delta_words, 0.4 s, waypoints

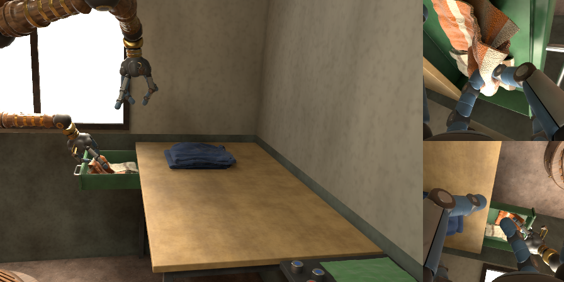R -280 285 1609, 8 99 11, -92 4 38, 35, tips 0 -27 179, 144 0 160, 0 27 179, -145 0 159. L -577 683 1976, 38 83 41, -55 56 -61, 2, tips 0 6 178, 116 0 177, 12 -16 178, -115 0 177. Base. Camera 1484, 2 26 97, 100 -7 0

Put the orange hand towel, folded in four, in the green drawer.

R right 0 close 1t500499500i503500497m500500500r499500499 L left 2 up 1 ccw 7 tipleft 1 close 2t500488492i499500499m488520489r500500500 B500500500
